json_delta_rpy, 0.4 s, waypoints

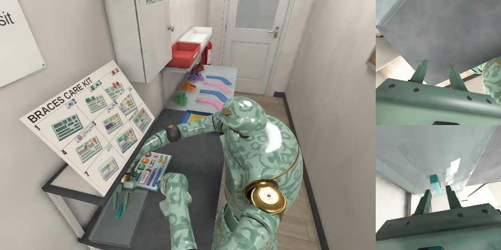R 661 73 62, 14 63 -77, -98 22 0, 36. L 409 170 124, -2 -2 -100, -88 -47 2, 50. Base. Camera 400 583 887, -6 -80 -60, -100 7 0

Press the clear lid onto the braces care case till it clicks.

{"right": {"position": {"x": 2.1, "y": 5.5, "z": -16.8}, "rotation": {"roll": 0.0, "pitch": -0.1, "yaw": 0.0}}, "left": {"position": {"x": -0.1, "y": -0.3, "z": 0.1}}, "base": {"forward": 0.0, "left": 0.1, "turn_left": 0.0}}
